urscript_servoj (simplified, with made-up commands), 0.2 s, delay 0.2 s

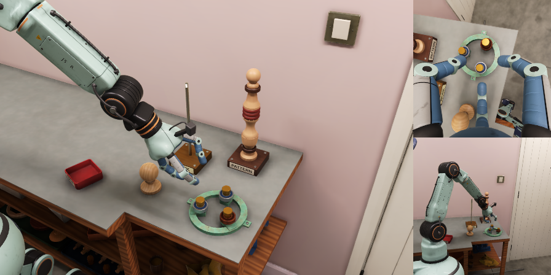R joints 59 15 118 27 7 122, 257 -482 898, 23 -52 -82, -87 27 -41, 58, tips 0 -37 146, 32 18 146, -32 18 146. Torso joints 159. Base. Camera -357 -837 1496, 73 37 -57, 44 -90 -2
servoj([1.0240, 0.2599, 2.0632, 0.4644, 0.1286, 2.1281])
rq_move(151)
set_thumb([0.000, -0.037, 0.146])
set_index([0.032, 0.018, 0.146])
set_middle([-0.032, 0.018, 0.146])
set_torso([0.159])
set_base([0.000, 0.000, 0.0000])

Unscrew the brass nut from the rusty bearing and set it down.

servoj([1.0517, 0.3187, 1.9584, 0.4263, 0.2497, 2.2638])
set_base([0.000, 0.000, 0.0001])
